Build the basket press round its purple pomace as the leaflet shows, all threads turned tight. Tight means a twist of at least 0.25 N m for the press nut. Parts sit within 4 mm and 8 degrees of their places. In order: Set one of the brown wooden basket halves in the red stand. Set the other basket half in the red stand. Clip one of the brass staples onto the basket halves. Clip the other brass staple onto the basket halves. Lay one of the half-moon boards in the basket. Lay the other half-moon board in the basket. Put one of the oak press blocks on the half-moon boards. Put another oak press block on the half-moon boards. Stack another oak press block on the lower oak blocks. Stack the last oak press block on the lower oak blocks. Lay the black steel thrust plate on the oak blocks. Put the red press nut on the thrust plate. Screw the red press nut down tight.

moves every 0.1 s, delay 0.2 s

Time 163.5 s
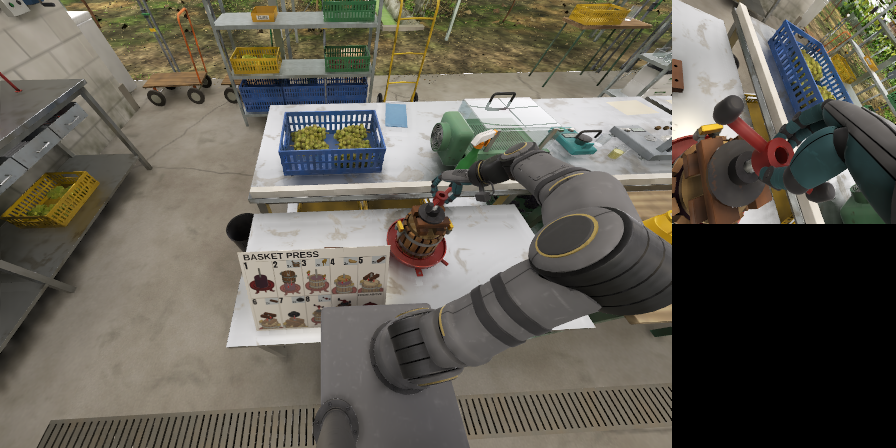C555 R583626363499600500436500577027t513519604i519558605m504559605e572555277

hold
hold
R500500500
R500505500500501499500
R500510500500502498500
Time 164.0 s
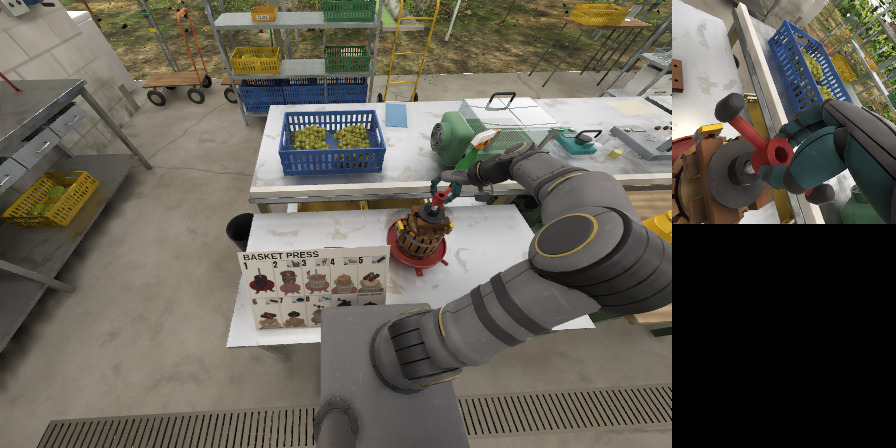C555 R582627363499600500436500577027t514519604i519559605m504559605e572556277

R500514500
R500513500500503499500
R500509500500509499500
R500503501500517500500
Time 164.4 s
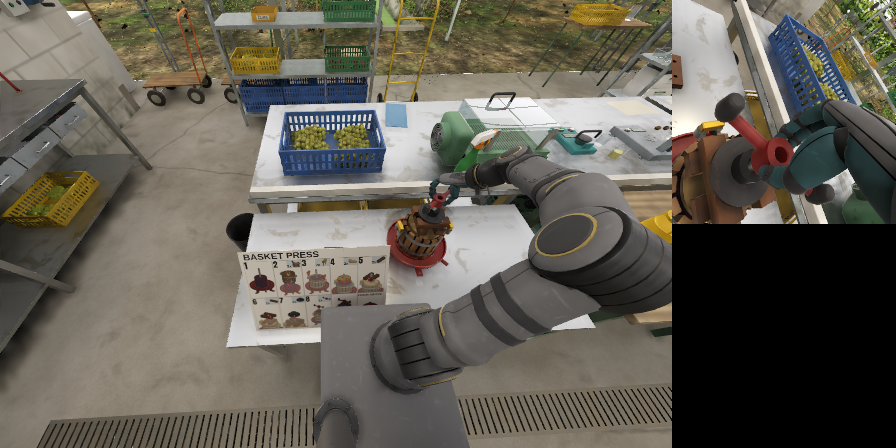C555 R582630363501600500437501578027t514519604i519559605m504559605e573556277

R500500501500525500500
R500500501500531500500
R500500501500536500500
R500501501500539500500
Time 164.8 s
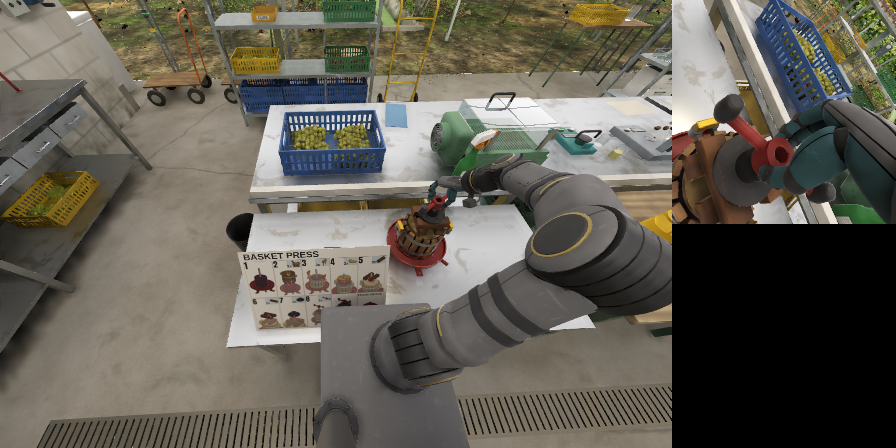C555 R582632364501600500451501587027t514519604i519558605m504558605e569554276

R500501501499543500500
R500501500499545500500
R500501501499544499500
R500501501500541500500
